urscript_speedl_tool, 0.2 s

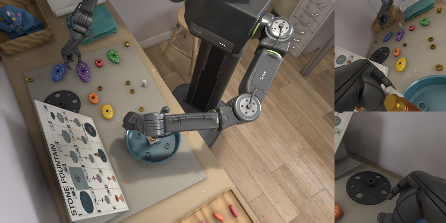R -335 944 721, 16 90 -40, -85 -8 -52, 15, tips 13 20 104, 13 59 106, 5 36 62, -9 34 55, -18 33 50. L -52 904 427, 6 99 9, 85 0 -52, 5, tips 13 -27 104, 13 -50 105, 6 -38 53, -9 -35 48, -18 -35 43. Base. Camera 1068, 6 88 48, 100 -7 0

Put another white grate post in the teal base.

speedl(in_tool([0.000, 0.000, 0.000, 0.00, 0.00, 0.00]), a=5) # right
rq_move(206) # right
set_thumb([0.000, 0.000, 0.000]) # right
set_index([0.000, 0.000, 0.000]) # right
set_middle([0.000, 0.000, 0.000]) # right
set_ring([0.000, 0.000, 0.000]) # right
set_little([0.000, 0.000, 0.000]) # right
speedl(in_tool([-0.089, 0.163, 0.174, 0.00, 0.00, 0.00]), a=5) # left
rq_move(255) # left
set_thumb([0.000, 0.000, 0.000]) # left
set_index([0.000, 0.000, 0.000]) # left
set_middle([0.000, 0.000, 0.000]) # left
set_ring([0.000, 0.000, 0.000]) # left
set_little([0.000, 0.000, 0.000]) # left
set_base([0.000, 0.000, 0.00])
